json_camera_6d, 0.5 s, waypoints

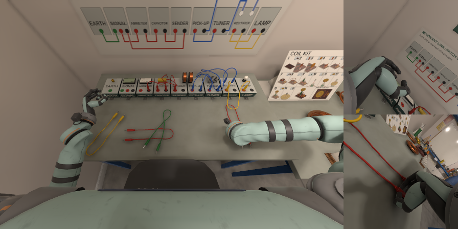R 347 138 590, 0 50 87, 100 -8 4, 0, tips 15 30 89, 16 47 91, 5 37 58. L -291 -96 491, 65 -66 38, 76 56 -32, 11, tips 15 -23 90, 14 -57 91, 5 -37 62. Base. Head 0 55. Camera 576, 0 -50 -87
{"right": {"position": [0.347, 0.138, 0.590], "rotation": [-0.090, -0.863, 0.498, 0.996, -0.078, 0.044], "gripper": 0.000, "thumb": [0.015, 0.030, 0.089], "index": [0.016, 0.047, 0.091], "middle": [0.005, 0.037, 0.058]}, "left": {"position": [-0.291, -0.096, 0.491], "rotation": [0.003, -0.499, -0.867, 0.760, 0.564, -0.322], "gripper": 0.011, "thumb": [0.015, -0.023, 0.090], "index": [0.014, -0.057, 0.091], "middle": [0.005, -0.037, 0.062]}, "base": [0.000, 0.000, 0.000], "head": [0.001, 0.962]}

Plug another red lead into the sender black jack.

{"right": {"position": [0.346, 0.128, 0.576], "rotation": [-0.090, -0.863, 0.498, 0.996, -0.078, 0.044], "gripper": 0.000, "thumb": [0.018, 0.049, 0.078], "index": [0.020, 0.028, 0.077], "middle": [0.005, 0.037, 0.055]}, "left": {"position": [-0.291, -0.096, 0.491], "rotation": [0.002, -0.499, -0.867, 0.760, 0.564, -0.322], "gripper": 0.012, "thumb": [0.014, -0.023, 0.090], "index": [0.014, -0.057, 0.091], "middle": [0.005, -0.037, 0.062]}, "base": [0.000, 0.000, 0.000], "head": [0.000, 0.960]}
